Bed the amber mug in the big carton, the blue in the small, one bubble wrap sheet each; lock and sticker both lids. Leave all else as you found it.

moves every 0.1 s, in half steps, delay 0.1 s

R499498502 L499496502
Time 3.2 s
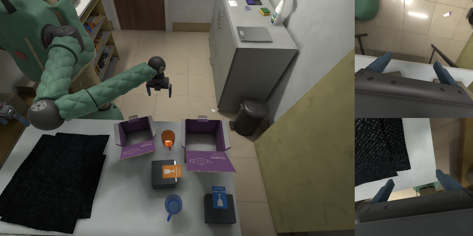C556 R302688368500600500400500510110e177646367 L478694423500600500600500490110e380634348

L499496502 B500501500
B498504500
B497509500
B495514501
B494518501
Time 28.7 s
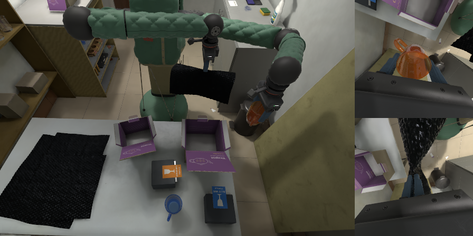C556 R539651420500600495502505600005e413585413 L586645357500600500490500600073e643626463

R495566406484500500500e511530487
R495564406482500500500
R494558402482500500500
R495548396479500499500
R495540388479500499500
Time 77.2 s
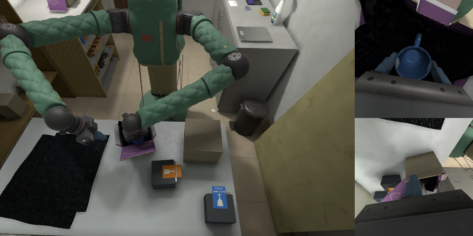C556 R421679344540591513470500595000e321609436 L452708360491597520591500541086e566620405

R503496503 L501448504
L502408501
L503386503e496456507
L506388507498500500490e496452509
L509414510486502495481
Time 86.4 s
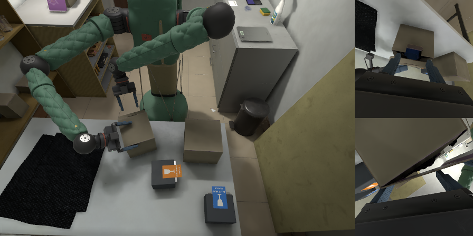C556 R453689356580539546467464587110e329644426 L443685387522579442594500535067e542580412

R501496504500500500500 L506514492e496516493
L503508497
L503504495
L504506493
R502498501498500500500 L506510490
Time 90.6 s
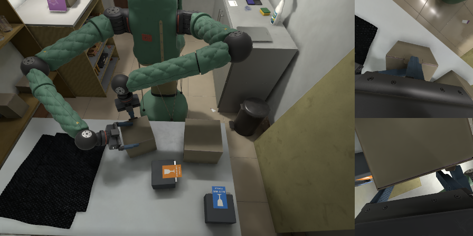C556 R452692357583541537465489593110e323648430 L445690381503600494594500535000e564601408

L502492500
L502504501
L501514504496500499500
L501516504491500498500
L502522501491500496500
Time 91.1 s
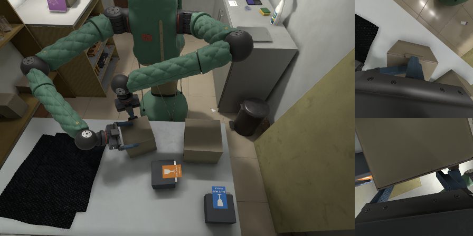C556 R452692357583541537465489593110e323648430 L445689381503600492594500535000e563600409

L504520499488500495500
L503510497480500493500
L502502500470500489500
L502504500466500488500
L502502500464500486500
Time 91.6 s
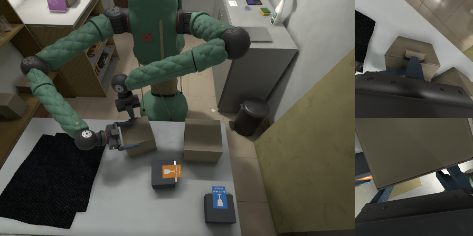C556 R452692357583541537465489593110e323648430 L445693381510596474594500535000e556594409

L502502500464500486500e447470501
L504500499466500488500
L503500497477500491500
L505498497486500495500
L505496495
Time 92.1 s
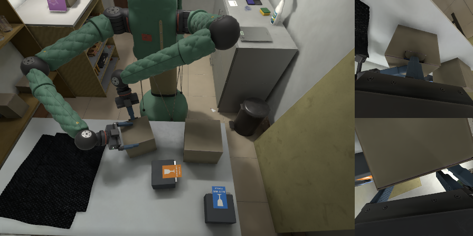C556 R452692357583541537465489593110e323648430 L446693380519584450594500535000e546586410

L504496493496500499500
L504494493493500498500
L504494493491500496500
L504492493491500498500
L505490495493500498500
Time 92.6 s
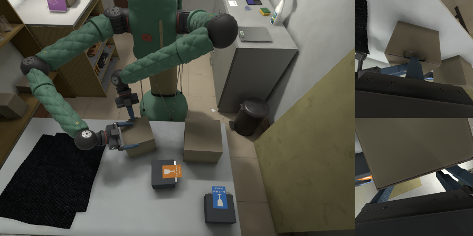C556 R452692357583541537465489593110e323648430 L446692379521581445594500535000e544585410

L502486501
L496484516
L487494540502500501500
L481508558507500504500
L486508545507500504500e486514493
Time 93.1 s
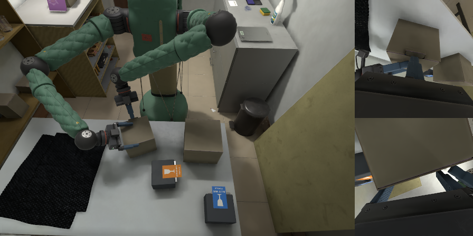C556 R452692357583541537465489593110e323648430 L444691383521580444594500535000e542584411

L496502517
hold
hold
L502516500
L503532497
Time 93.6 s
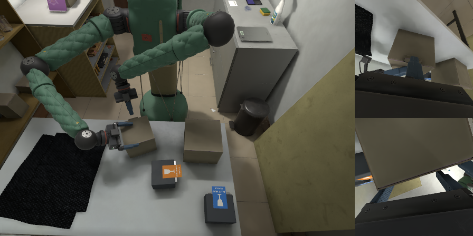C556 R452692357583541537465489593110e323648430 L443692387520582446594500535000e542584411

L505524488
L509502479
L513492476
L511492479
L507494486
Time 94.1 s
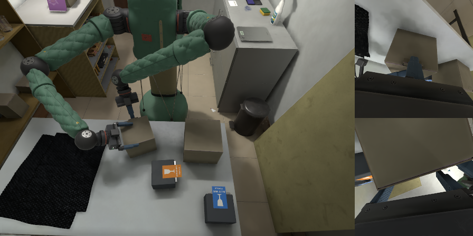C556 R452692357583541537465489593110e323648430 L445696383520582446594500535000e543587409

L503496497
L499494513
R501502504 L493484529
R504484499 L490450533
R505468495e514488488 L490420527e499460519
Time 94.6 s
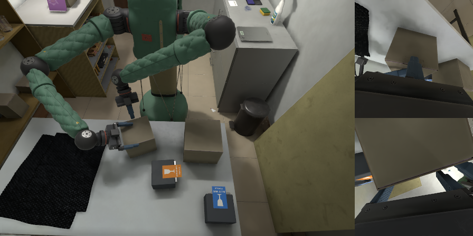C556 R452692357583541537465489593110e323648430 L444694385520582446594500535000e543585411

R505468497 L496434517
R504484501
hold
L502500500
hold
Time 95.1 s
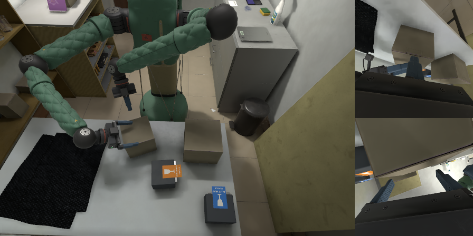C556 R453688356583542536465490593110e324645430 L443684388520582446594500535000e543579413

hold
hold
L503496503
hold
hold
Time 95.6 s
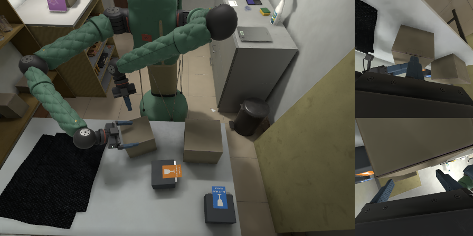C556 R453688356583542536464490593110e324645430 L443683388520582446594500535000e543579413

hold
R503458497
R507422494499500502460
R509424494493500512460e517450487 Le499510494
R508458500487500522460e519440487
R511480501484500529460
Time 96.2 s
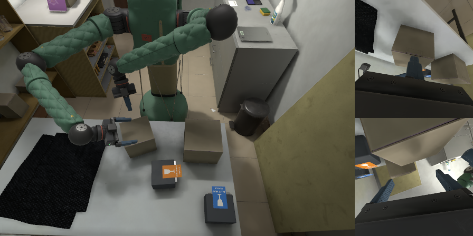C556 R453677355582545535465491593102e324638429 L443684388520582446594500535000e544579413

R511490501482498529460
R511490501483498531460
R509490504483498531466 L508496498500500502530
R509490504483500531500 L537486476497500511500
R509492504483500531500 L571474454495500522500
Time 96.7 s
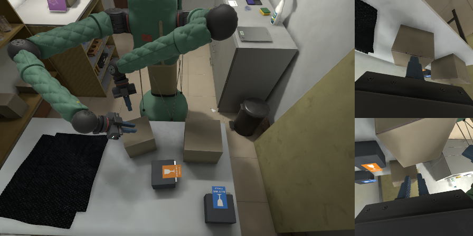C556 R456674355566570528465496594013e329621427 L443683387519582446594501535000e544579413

R511490503483498531500 L588470441493500529500
R509490502484498529500e540444488 L592470438493500531500
R502492501490498519500 L588472439493500531500
R499496502 L587470435493500529500e636542543
L587472437494500526500e627544547
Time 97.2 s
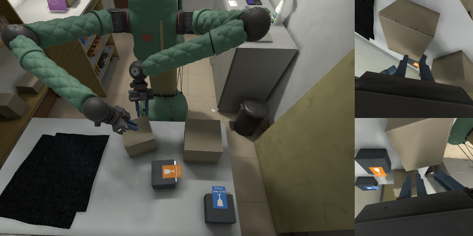C556 R457672355546587518465500594013e336605427 L466676371498581441590527534030e587587424

L586472440498500525500e613546548
L590476439498500525500e610552551
L592480440498500523500e597554550
L592482438498500523500e586554549
L590486439498502525500e578556547
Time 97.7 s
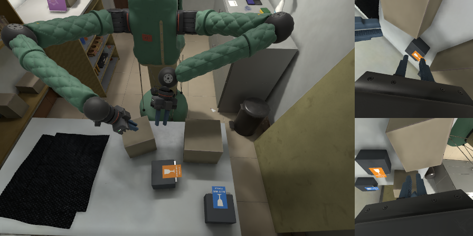C556 R457673355546587518465500594013e336605427 L490671354480577440582547533030e615598439

L589490437498502525500e566554543
L591494436498500525500e560550543
L588498439500500525500
L590504439502502526500
L586510441500502527500
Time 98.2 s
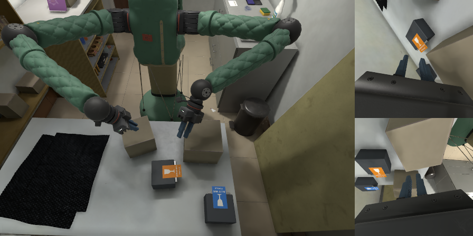C556 R457673355546587518465500594013e336605427 L514670338462570440569565533030e632611452

L586516441500502527500e527552518
L586524441500502527500e519554510
L583530442502502526500
L581544445504504526500
L578548448505504528500
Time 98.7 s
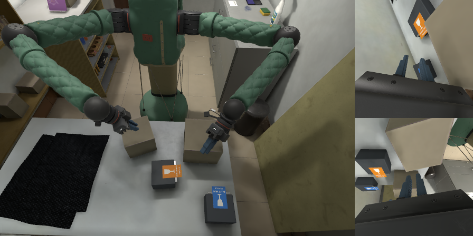C556 R457673355546587518465500594013e336605427 L537677322445560442552579533030e639626457

L574554451505504528500e499594488
L569554454504504526500e489588482
L567554455504504526500e481592474
L567558455504504526500e477596473
L547560455501504522500e466586463
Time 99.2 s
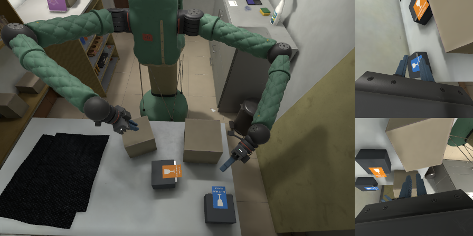C556 R457673355546587518465500594013e336605427 L555690310431549447535587535030e639644456

L523566459502502516500
L503542472
L498518492500500502500
L498494500
hold
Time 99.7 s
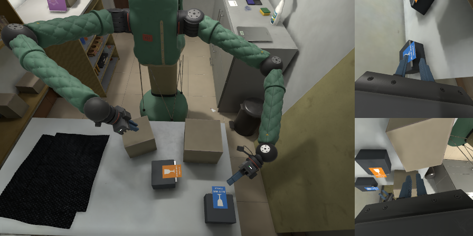C556 R458673355546587518465500594013e336605427 L562704301424541449525590536030e634658451

hold
hold
L496498501
R496500501 L494496500
hold
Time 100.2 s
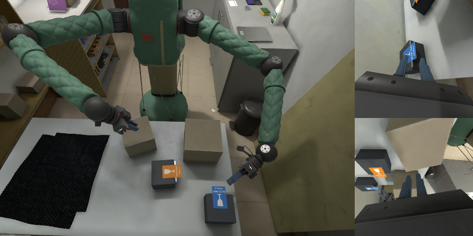C556 R457673355546587518465500594013e336605427 L561703301424542449525590536030e634658451

L496494501
hold
hold
L488508495
L476516485
L464514478
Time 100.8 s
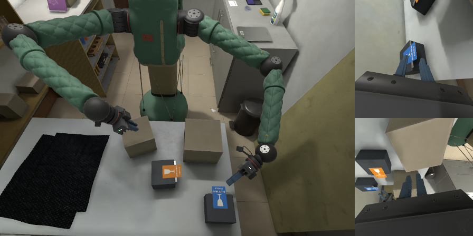C556 R457673355546587518465500594013e335605427 L560705300424542449525590536030e632659448

L465502474498500500470
L475488483
L491478496
L499480502
hold
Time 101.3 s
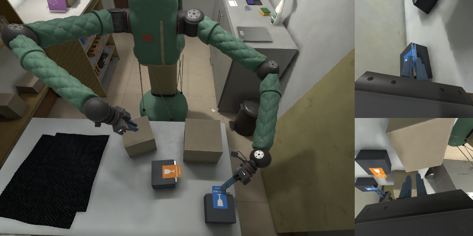C556 R457673355546587518465500594013e336605427 L554705295424541449525590536000e629659445

hold
L497496503
hold
hold
L498478509
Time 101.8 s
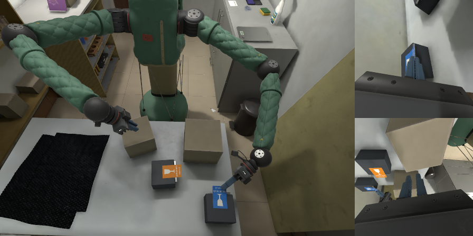C556 R457673355546587518465500594013e335605427 L554704295424541449524590536001e629659445

L497458513
L498438517e500474494
L499430519e504464499
L490422535501500498500e514464513
L479420557502498500500e522462523
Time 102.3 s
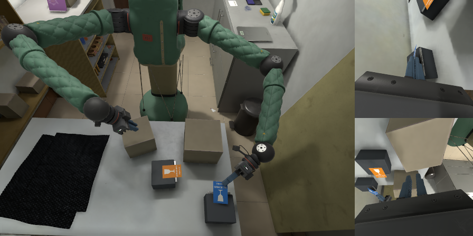C556 R457673355546587518465500594013e335606427 L554692299424541449525590536000e634651449

L471426575502494500500
L466438587504492499500
R497498503 L461444594504492499500
L461446592504494499500
L457450593504494499500e522452540
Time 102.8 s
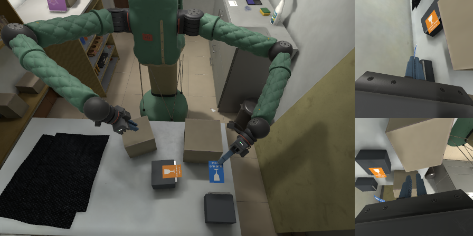C556 R457673355546587518465500594013e335605427 L547677317428543446523589539000e642640461

L454452590504494499500e517446535
L448456589504492499500
L442460589504492499500
L433468589504492499500
L430476583504494499500
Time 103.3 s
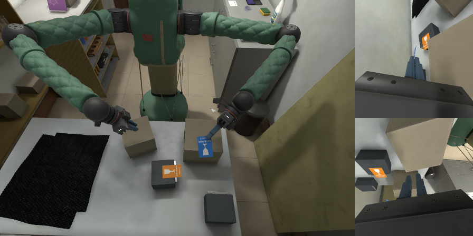C556 R457673355546587518465500594013e335606427 L533665343432545442521588544000e648622474

L421482579504494499500
L417490574504494499500
L415494566504494499500e486506468
L412500561502492501500e483524457
L407506556502492501500
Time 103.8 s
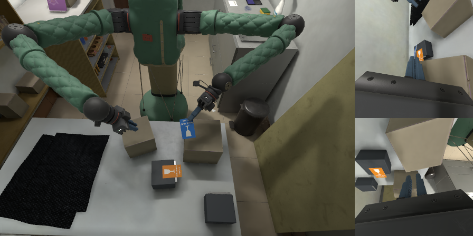C556 R457673355546587518465500594013e336606427 L513662361436547439519586547000e646618471

L399508550502494500500
L394512539504494499500
L392516529502494501500e435518403
L391520517502494501500e427514398
L391522510502492500500e418516395
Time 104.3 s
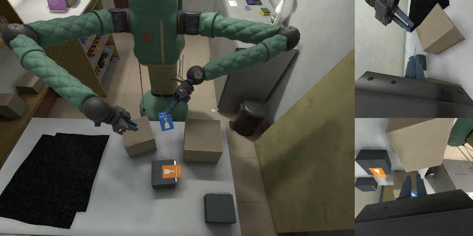C556 R457673355546587518465500594013e336606427 L486666371440548436515585551000e633622450

L392524504502490500500e406520394
L391526500502490500500e402526396
L394526495502492500500e396526404
L398526494502492500500e396526412
L429516497e426518442
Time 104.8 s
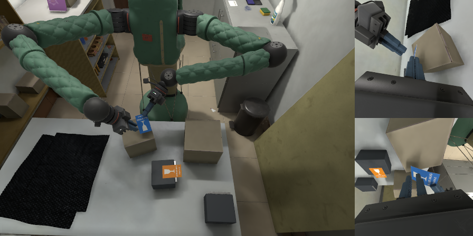C556 R457673355546587518465500594013e336605427 L458673371445550433511584554000e609626425

L467504502500496500500
hold
L503496503
L502498501
hold
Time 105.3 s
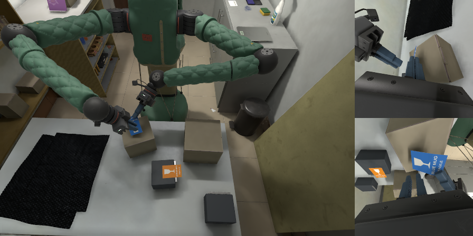C556 R457673355546587518465500594013e336605427 L452675370447551432510583554000e604627422

hold
L504500501
hold
hold
hold
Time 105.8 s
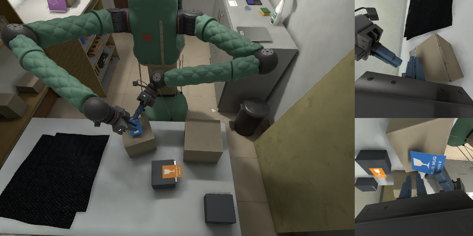C556 R457673355547587518465500594013e336605427 L452675370447551432510583554000e605628422

R498530509 L499526502
R498564515 L499552502e492544492
R496574516 L499558502e492544492
R495562512 L500540500e497532495
R497542511 L500520502
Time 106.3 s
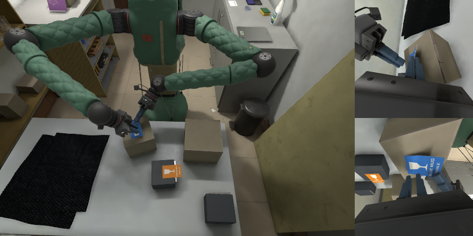C556 R456685357547587518465500594013e334611426 L452685370447551432510583554000e604635421

R500530510 L501508504
R499516504 L499502504
R499512502 L499498502500500500513
hold
L500494502
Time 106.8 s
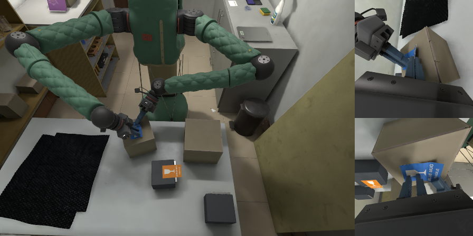C556 R456690358547587518465500594013e334613426 L452687370447551432510583554006e604636421

L503492505
L509488510
R500504500 L519486526
R500502500 L531484542
R500492500 L546472561e548486536
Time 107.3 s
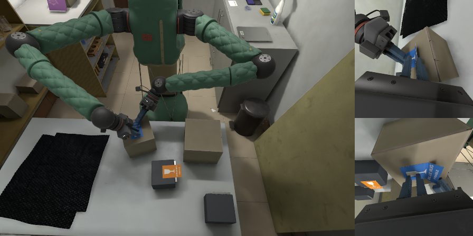C556 R456691358547586518465500594013e334614425 L455685374447551432510583554013e608635424

R498482507 L553458563503500503517e557478546
R487480540 L545460532511496512500e547484542
R476486570 L533470494521492519500e535496533
R475500558 L527478469528490522500
R488512526 L526480463531490523500
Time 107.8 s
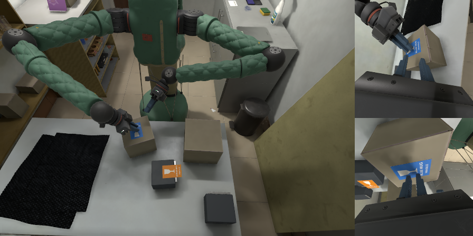C556 R453688367547587517465500594013e327611431 L466678381445552435500578563030e620631434

R498518507 L528480462531490525500
R500514502500500500500 L530480464529488524500
L529480466527488524500
R499502502 L529480466529490524500e517496518
R499488502e509500494 L531480459530490521500e512488516
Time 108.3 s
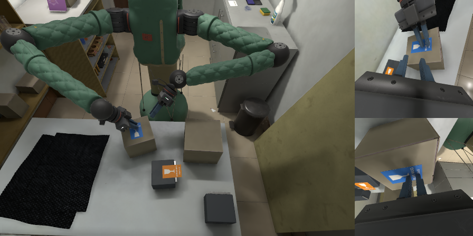C556 R452691368547587517465500594013e327613431 L474673371439556444478556580030e627631441

R499466502e508490498 L535478456530488521500e509486512
R500434502e505478503 L535482456531486519500
R501418504e503474505 L536484456531488519500
R499438502e506482500 L536486454531488519500
R499476502 L538492455531488517500
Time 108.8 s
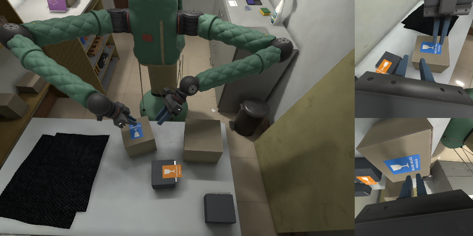C556 R452678368547587517465500594013e326606433 L483669359433558453461526588030e630628445

L537494452531488517500
R504498499500498500500 L536496452531488519500
R526494498492488502500 L536498454533486517500
R554490495483476506500 L537500458534486514500
R572490492480468509500 L535502458534486512500
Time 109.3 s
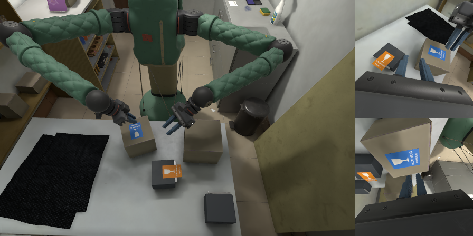C556 R456677368545588517460503591013e332605430 L493669346429560463449493586030e631632446

R574490490480468511500e586486450 L535506458534486512500
R576490489480468511500e589484453 L533510459534488514500
R580486489482468509500e594486454 L531516459534488514500
R580488489483468508500e598492455 L530522464533486510500
R583486488482466511500 L527526467533486508500
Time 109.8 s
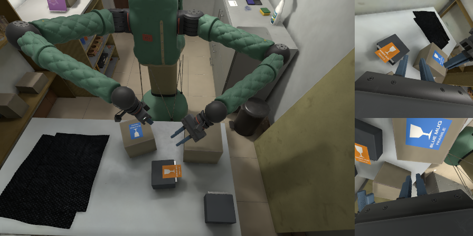C556 R477675364532594513434512574013e353599419 L503672334425561474443461572030e629637443

R584486490484466510500 L523528469535486508500
R583486488484466512500 L522532472534486506500
R583488488486466512500e612496468 L522534474534486506500
R588486489486466512500 L521536476536486505500
R586484489488466511500 L521536476536486505500
